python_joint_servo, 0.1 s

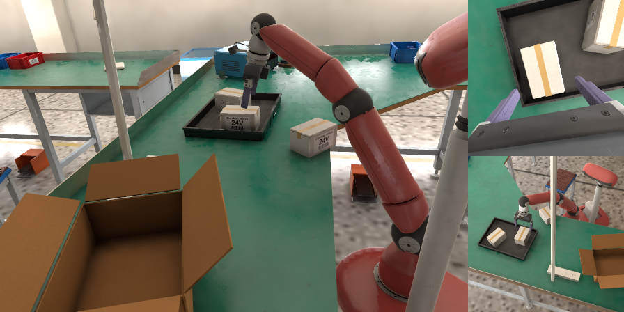R joints -18 27 -8 37 10 101 -29, 597 154 117, 21 14 -97, 67 -74 4, 110. Torso joints 187. Camera -290 742 475, 76 -44 -47, -53 -84 -7
arm.servo_j([-0.306, 0.478, -0.148, 0.654, 0.173, 1.769, -0.509])
arm.gripper.move(0.110)
torso.move(0.187)

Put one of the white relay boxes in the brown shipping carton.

arm.servo_j([-0.308, 0.482, -0.146, 0.680, 0.174, 1.759, -0.507])
